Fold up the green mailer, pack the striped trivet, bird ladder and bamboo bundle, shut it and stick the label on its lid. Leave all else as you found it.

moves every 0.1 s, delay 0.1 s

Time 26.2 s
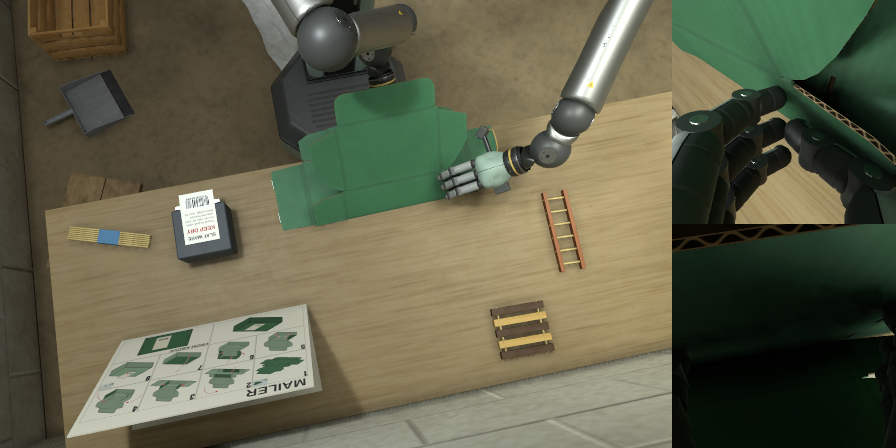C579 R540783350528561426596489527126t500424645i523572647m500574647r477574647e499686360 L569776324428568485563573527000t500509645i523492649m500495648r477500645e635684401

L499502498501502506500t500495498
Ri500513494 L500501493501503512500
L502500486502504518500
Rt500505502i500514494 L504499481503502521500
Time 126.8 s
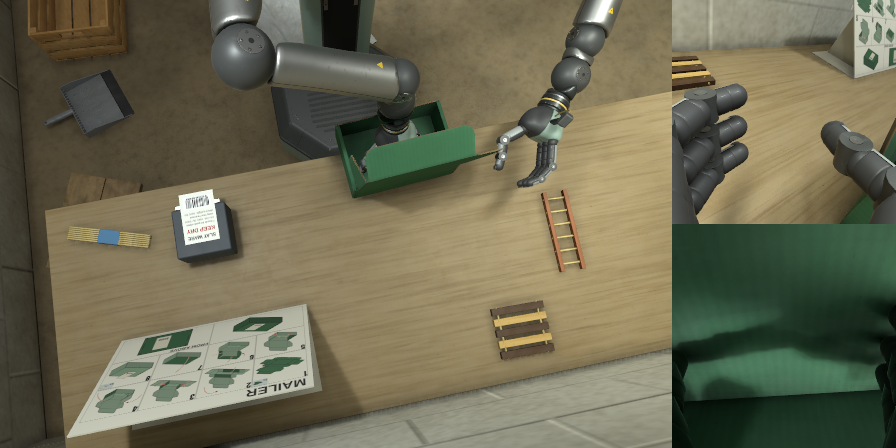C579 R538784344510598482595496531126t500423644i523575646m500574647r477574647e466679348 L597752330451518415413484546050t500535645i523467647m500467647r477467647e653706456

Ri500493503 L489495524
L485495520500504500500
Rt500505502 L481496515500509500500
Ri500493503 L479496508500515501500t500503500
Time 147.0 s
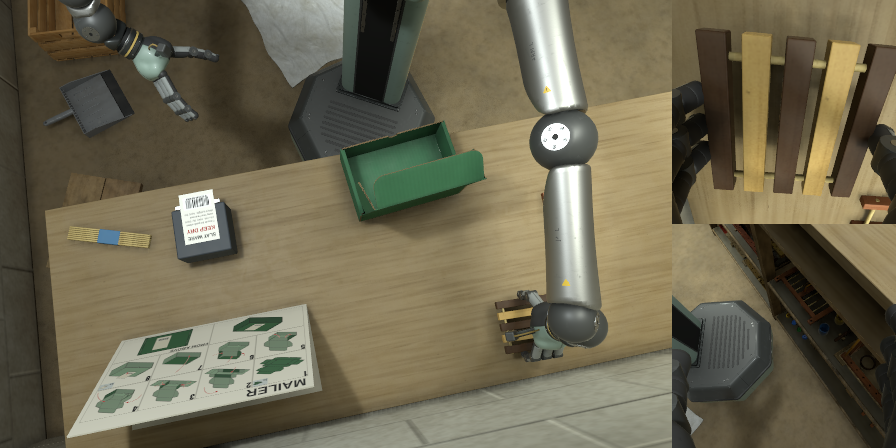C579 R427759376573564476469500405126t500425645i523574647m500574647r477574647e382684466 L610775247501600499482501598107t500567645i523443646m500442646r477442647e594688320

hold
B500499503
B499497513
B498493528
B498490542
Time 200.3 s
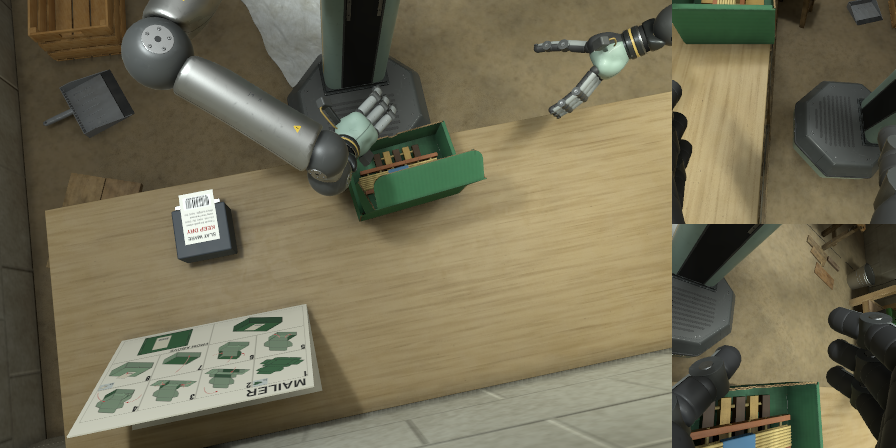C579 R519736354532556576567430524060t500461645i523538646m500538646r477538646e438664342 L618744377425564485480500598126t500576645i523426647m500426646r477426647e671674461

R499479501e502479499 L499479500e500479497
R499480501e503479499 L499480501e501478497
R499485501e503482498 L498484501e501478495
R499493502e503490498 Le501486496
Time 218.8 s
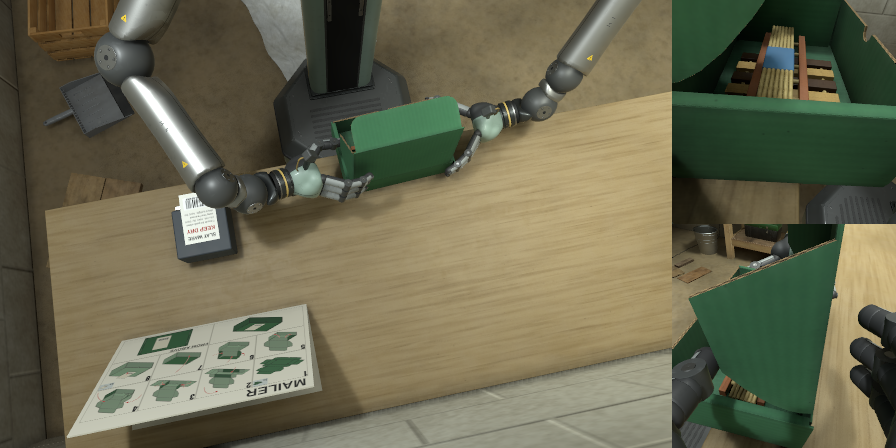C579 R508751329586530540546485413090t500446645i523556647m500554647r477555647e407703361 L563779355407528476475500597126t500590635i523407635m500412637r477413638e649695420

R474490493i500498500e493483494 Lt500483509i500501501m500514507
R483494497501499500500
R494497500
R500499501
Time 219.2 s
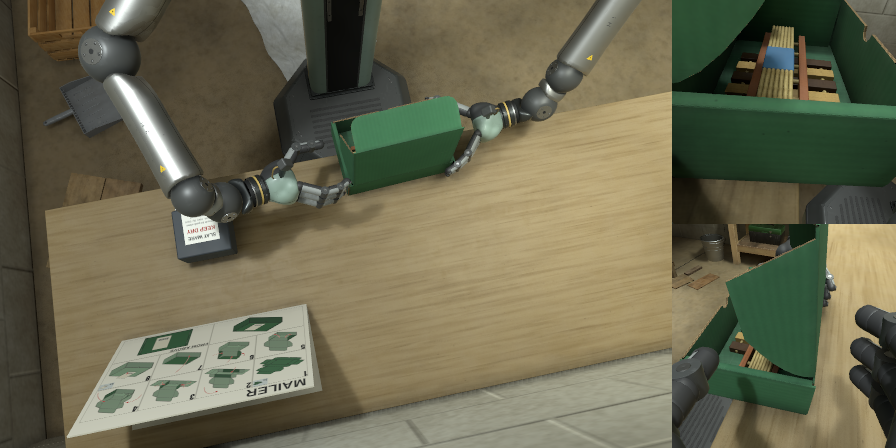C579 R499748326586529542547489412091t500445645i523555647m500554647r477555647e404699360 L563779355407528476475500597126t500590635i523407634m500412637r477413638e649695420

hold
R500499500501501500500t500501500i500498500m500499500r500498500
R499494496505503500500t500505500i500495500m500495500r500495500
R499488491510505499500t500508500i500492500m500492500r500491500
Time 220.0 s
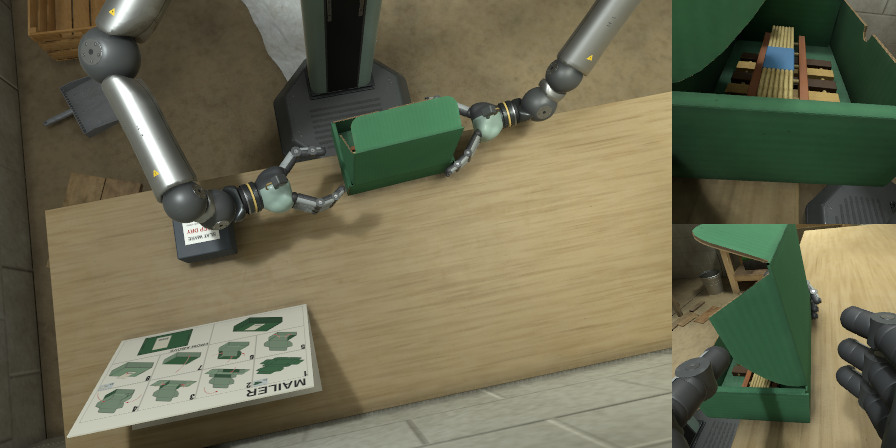C579 R499739318592517536535511407070t500455645i523542647m500542647r477542647e405699360 L563779355407528476475500597126t500591635i523407634m500412638r477413638e649695420

R498476480521511497500t500495500i500499500m500499500r500499500 L502500484500501500500
R498477481521511497500t500504500i500493500m500493500r500493500 L503500480
R498480484517509497500t500501500i500499500m500499500r500499500 L504499479500501500500
R499485489512506498500t500505500i500498500m500499500r500499500 L505499479500501500500
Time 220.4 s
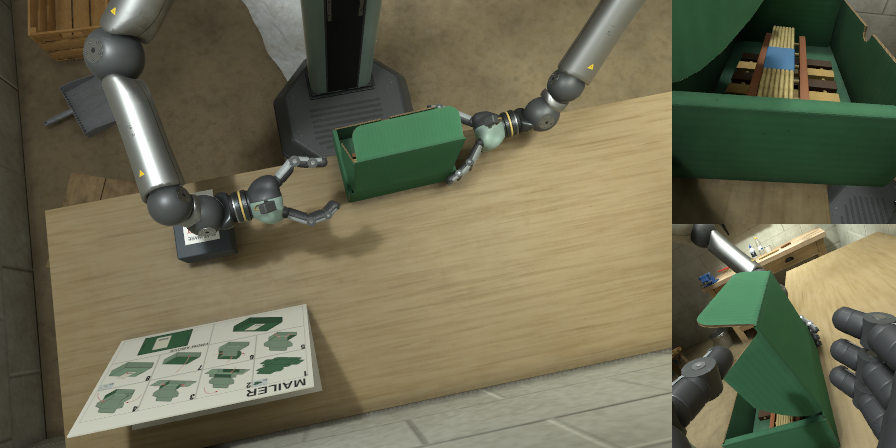C579 R498729309597503525521540411064t500456645i523538647m500538647r477538647e405704363 L565779347407527477476500597126t500591635i523407635m500412638r477413638e647697415

R500491494507504499500t500505500i500498500m500498500r500498500 L504500480500501500500
Rt500513498i500493499m500494499r500493499 L504500480500501500500
Rt500501500i500501500m500501500r500501500 L503499483500501499500t500483508i500500501m500515507r500514506
Ri500502500m500502500 L502499488
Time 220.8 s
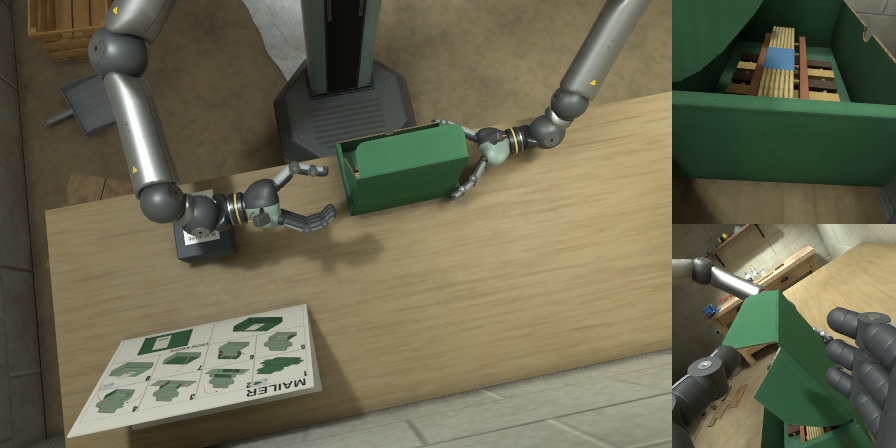C579 R498726306598500520518547414053t500464644i523534646m500534646r477534646e405705364 L567779338406527479478500598126t500591635i523407635m500412638r477413638e643698409

L501500494500500500500
Rt500498500
Rm500501500 L500499501
hold
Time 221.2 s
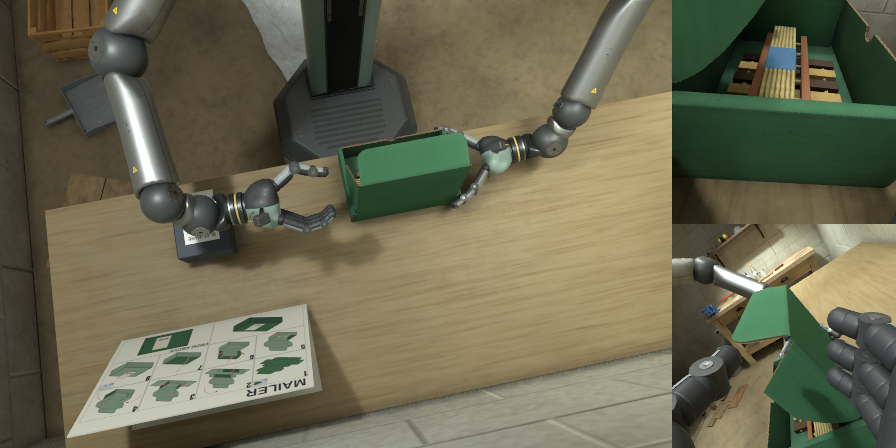C579 R498726306598500520518547414059t500461645i523537646m500538647r477538647e405705364 L567779336406527480479500598126t500591634i523406635m500413638r477414639e643698408

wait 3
R501499502
hold
hold
R500499501
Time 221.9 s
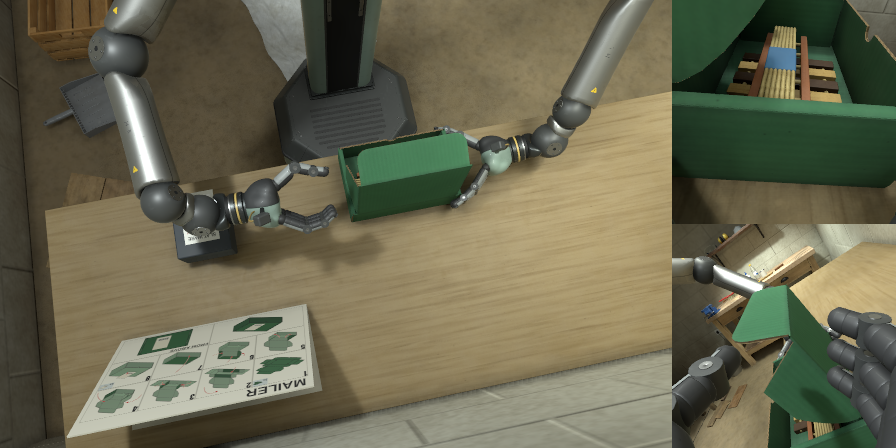C579 R498726306598500520518547414059t500461645i523537646m500538647r477538647e405705364 L567779336406527480479500598126t500591634i523406635m500413638r477414639e643698408

hold
R505499502
R515499504501500500500
R525499506501501500500
R531499507
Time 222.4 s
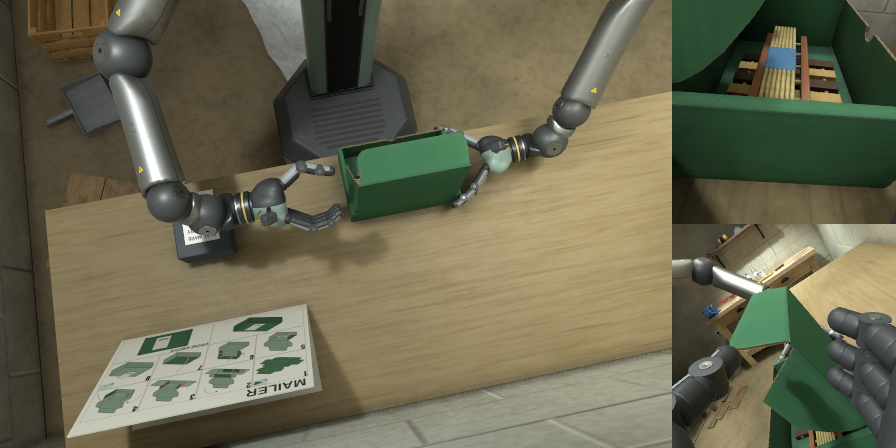C579 R504726307598500520518548414059t500461645i523537646m500538647r477538647e407709365 L567779336406527480479500598126t500591634i523406635m500413638r477414639e643698408

R533499508
R534499507
R527502510
R515507516498500500500
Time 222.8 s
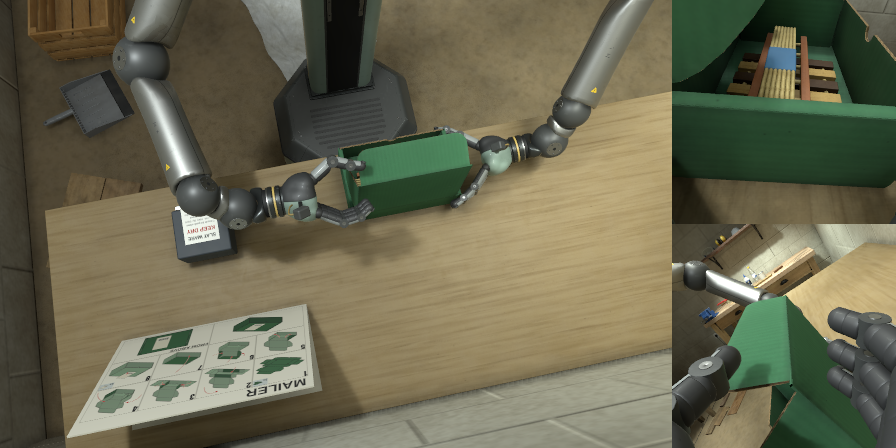C579 R518726310598500520517548414059t500461645i523537646m500538647r477538647e413715366 L567779336406527480479500598126t500591634i523406635m500413638r477414639e643698408

R503511522494500500500
R496511525489500500500
R494511528483499501500
R494511529479499502500 Li500501500r500512506
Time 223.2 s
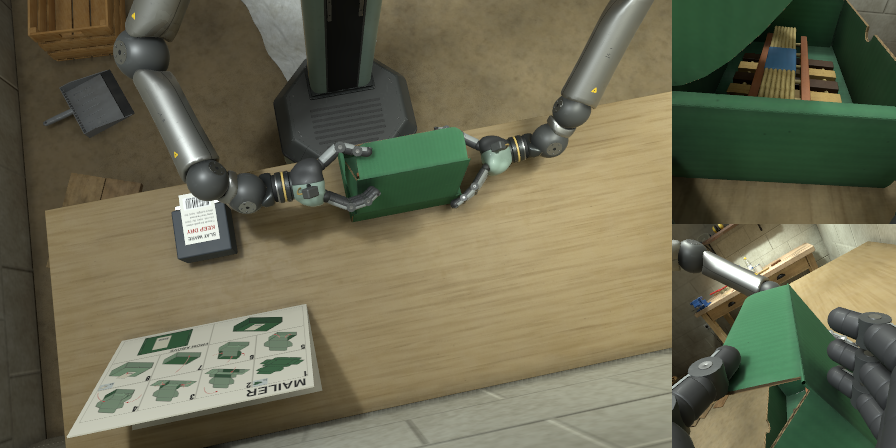C579 R517732322598505520518530406059t500460645i523537646m500538647r477539647e408717373 L567779336406527480479500598126t500591634i523406635m500413638r477414639e643698408

R495512529478498503500r500499500
R495514527478497505500
R495517527478497506500 Lt500482510i500506504m500513507
R496522527479496506500r500493500e485491509
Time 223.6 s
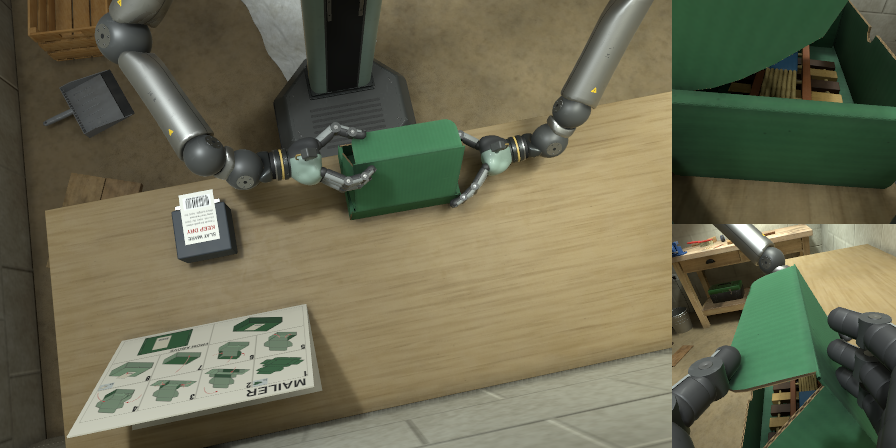C579 R516737331597516519519501402059t500461645i523537646m500538647r477545647e400714379 L567779336406527480479500598126t500591634i523408635m500414639r477415640e643698408

R498521524481495505500r500491500e489492505
R499517518485496504500t500499500r500490500 Lt500481509i500507503r500507503
R499513513491497503500r500490500 Lt500478509i500513506m500510505r500511505
Rr500489500 Lt500479508i500513506m500509504r500510505
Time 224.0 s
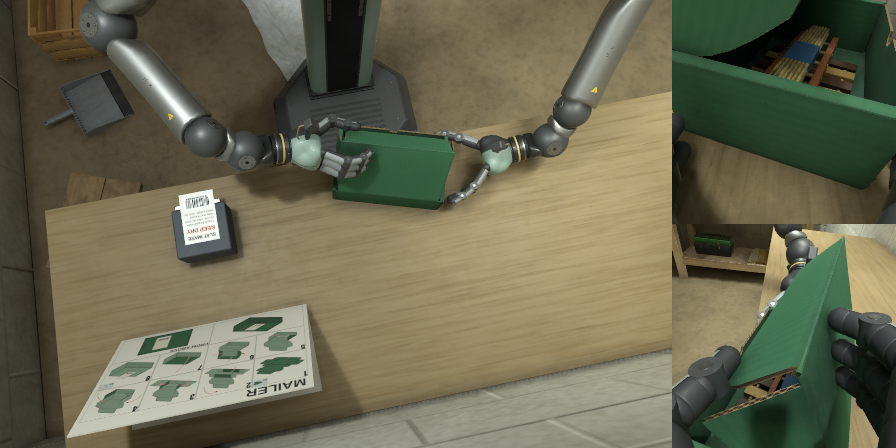C579 R514743338595526518524479405062t500460645i523538646m500540647r477542646e396711382 L568779336406528480479500598126t500574644i523417640m500427646r477428646e643698408

R501504505t500502500i500499500m500499500r500497500 Lt500480506i500510505m500509504r500509504
Rt500507500i500496500m500497500 Lt500481505i500507504m500507503r500507503
Rt500511499i500494500m500494500r500495500 Lt500479505i500508504m500508502r500508501
R500500500500500500500t500514498i500491499m500491499r500491500 L500500500500500500500t500479503i500509504m500509501r500509500
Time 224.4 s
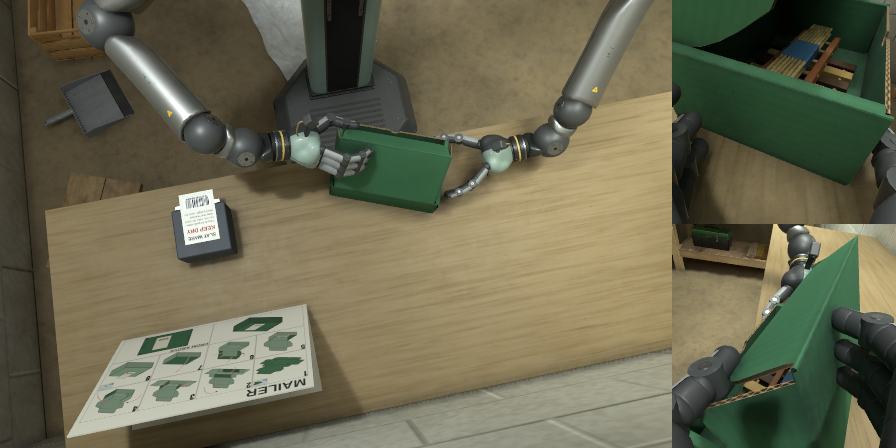C579 R514744339595526517523478405062t500461645i523539647m500541646r477544646e395711383 L568779337406528481480499598111t500566648i523428646m500437650r477439650e643698408

hold
Rt500510498i500490499m500490499 Lt500484500i500506502m500505499r500504499
Rr500490500 Lt500486499i500505502m500504499r500503499
Lt500486499i500506502m500504499r500504499
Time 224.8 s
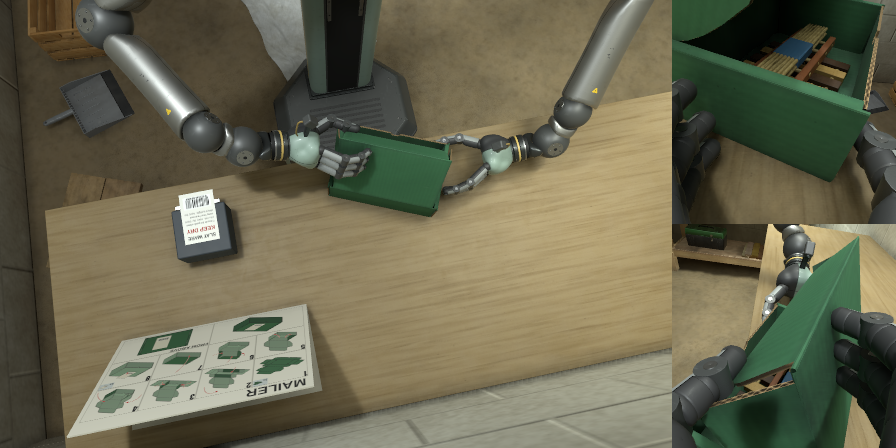C579 R514743338595526515521478405058t500465644i523538646m500541646r477543646e395711384 L568779337406527482481498598091t500555649i523436649m500446650r477447649e643698407

Rt500507499i500493499m500493500r500493500 Lt500484498i500507501m500505499r500505499
R501501503t500503500i500495500m500495500r500495500 Lt500484498i500507500m500506499r500506499
Rt500501500i500496500m500496500r500496500 Lt500484498i500507499m500506499r500506499
R501503504500495500500t500500501i500497500m500496500r500496500 L499499496t500484498i500507499m500506499r500507499
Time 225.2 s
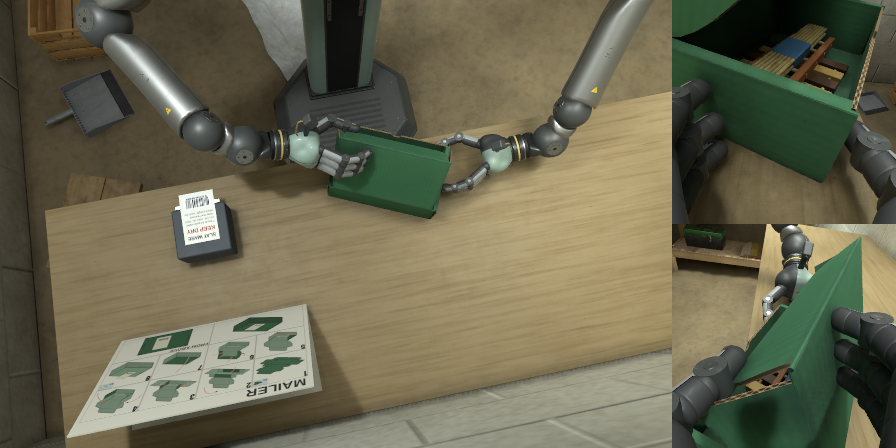C579 R514743338595526514520478405060t500464645i523539647m500541646r477544646e394711384 L567779337406527482480498598078t500548647i523445650m500452648r477454648e643698408

R500505504501493500500t500499500m500497500r500496500 L498498494t500483497i500507499m500507499r500507499
R500505504501493500500t500501500 L498498494t500484497i500507499m500507499r500507499
R501505504t500504499i500493499m500493500r500493500 Lt500487497i500506498m500505499
Rt500508498i500490499m500490500r500490500 Lt500493498i500503498m500500499r500500499
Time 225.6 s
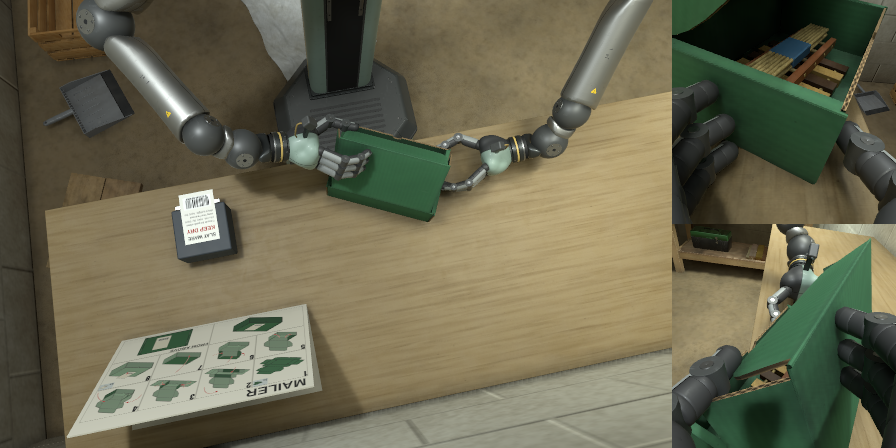C579 R514743338595526517523479405065t500461645i523541646m500544646r477546646e395711382 L567779337406528482480498598066t500544646i523449648m500460647r477461647e642698407

Rt500513497i500487499m500487500r500487500 Lt500499500i500499499m500496500r500496500
Rt500513498m500487500 Lt500500499i500497500m500495500r500495500
R501503503t500511498 L500498499500500500500t500510500i500488499m500486500r500486500
R500502502500496500500t500508499i500491500m500490500r500490501 L499499501501501500500t500532495i500468493m500467496r500466496
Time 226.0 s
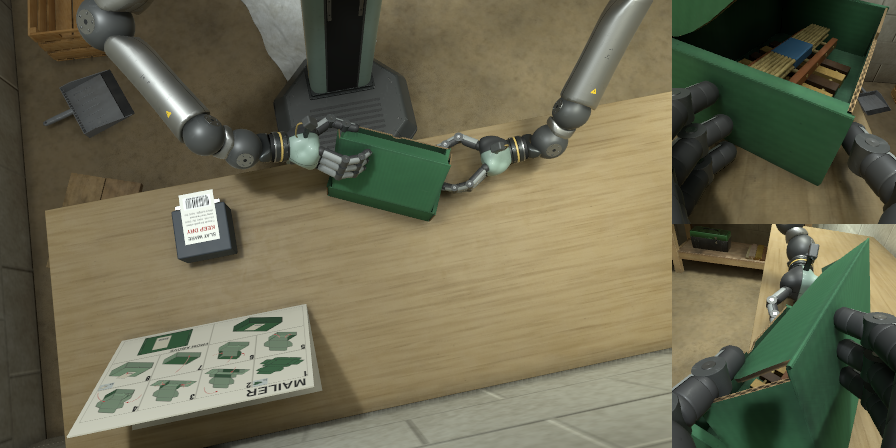C579 R514743338595526517523479405061t500464644i523539646m500542646r477545646e395711382 L567779336406528482480498598079t500551645i523446647m500454647r477456647e642698407

R499502502t500506499i500493500m500492500r500492501 L499499501t500549483i500459487m500454489r500451488
Rt500503500i500495500m500494500r500494501 Lt500544480i500462483m500456484r500455484
Rt500501500i500497500m500497500r500496500 L499499502500500500500t500531480i500477486m500471485r500471485
Rt500499500i500498500r500497500 L500499502t500514490m500485490r500485490
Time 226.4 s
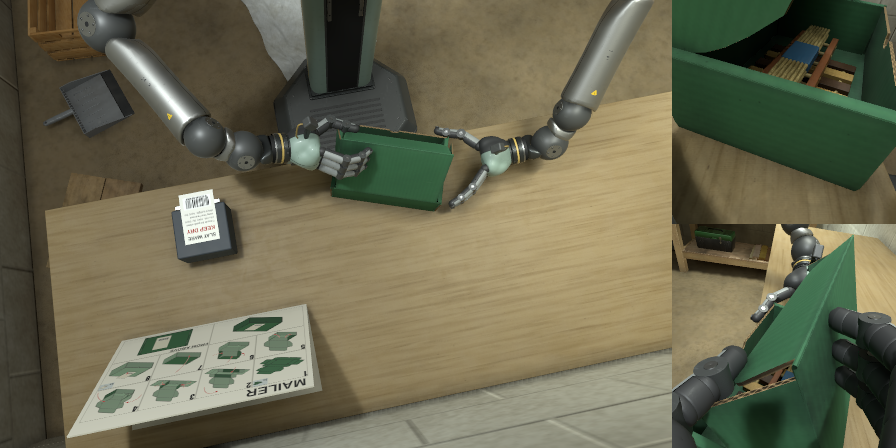C579 R514743338595526519525479406058t500465644i523537647m500540647r477543647e396711381 L567779336405528483481498598126t500594632i523402632m500404634r477404633e642698407

R499501501t500499500m500498500r500498500 L503499501m500494495r500494495
Rt500498501i500499500 L508499500t500506495
Rm500499500 L512499499t500503497
L515498498t500501498
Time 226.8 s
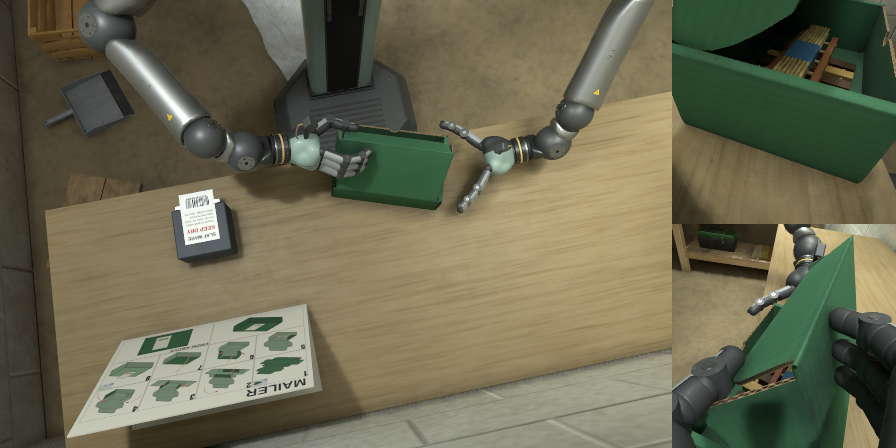C579 R514743338595526520526479406060t500462645i523538647m500540647r477543647e396710381 L570778336405528483481498598126t500602626i523399630m500398629r477399629e643698407

Rm500498500 L516498496500502500500
Rt500501500i500498500r500497500 L515498494500505500500
Rm500497500 L508498491500508499500
Rt500502500 L502499489500511499500
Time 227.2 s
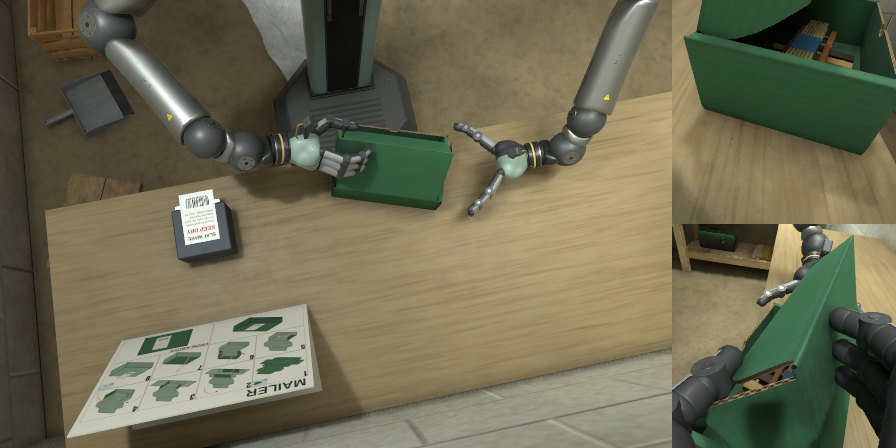C579 R514743338594526520526479406061t500462645i523538647m500540647r477543647e396710381 L576778334405528489488498599126t500602625i523399630m500398629r477399629e640696402

L498499488499512499500
L496499488499512499500
L496499488500512499500
Rt500501500 L496499488500512499500
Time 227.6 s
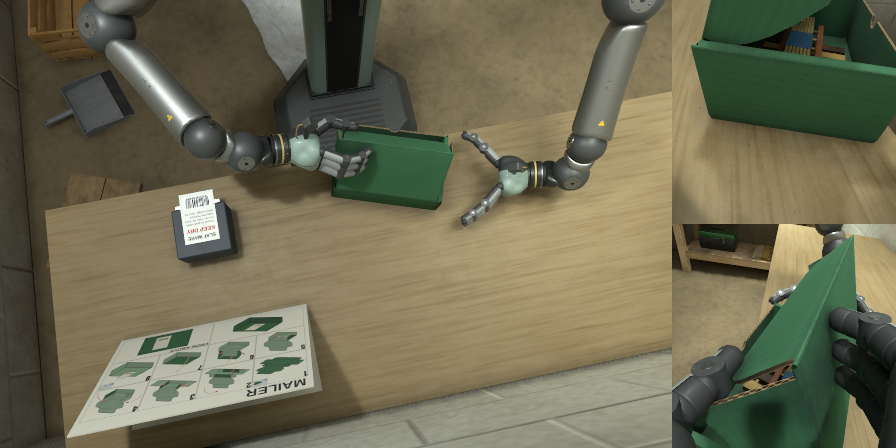C579 R514743338595526520526479406060t500462645i523538647m500540647r477543647e396710381 L575778328404529506506498600126t500602625i523399630m500398629r477399629e630696387

Rm500498500r500498500 L496499488499512499500
L496499488499512499500
L497499491500510499500
L497499494500507499500
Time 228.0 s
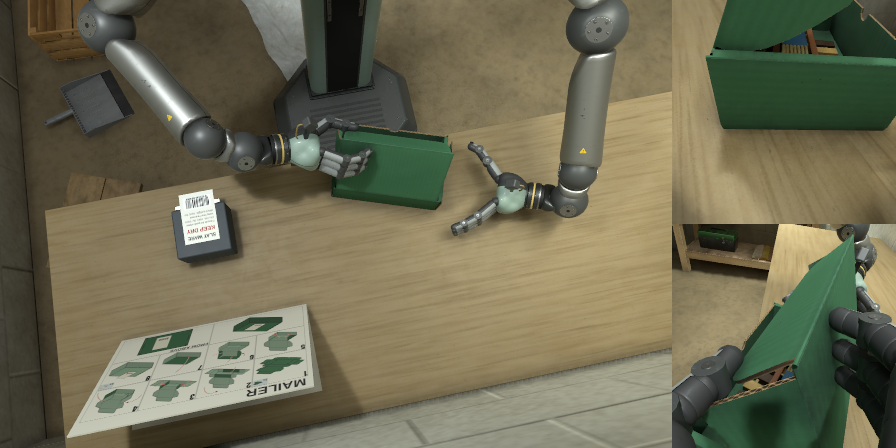C579 R514743338595526520526479406061t500462645i523538647m500540647r477543647e396710381 L574778323408530523524499597126t500602625i523399630m500398629r477399629e613700377

Rr500497500 L498498497499504499500
L498498501499502500500
hold
hold
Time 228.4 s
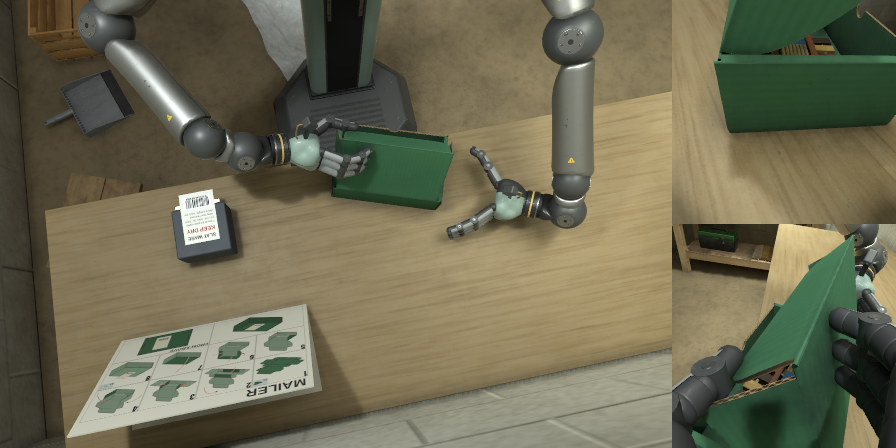C579 R514743338595526520526479406061t500462645i523538647m500540647r477543647e396710381 L574778322408531526527499596126t500602625i523399630m500398629r477399629e608703375

L500499502
hold
L499499504500499500500
L497499510500497501500
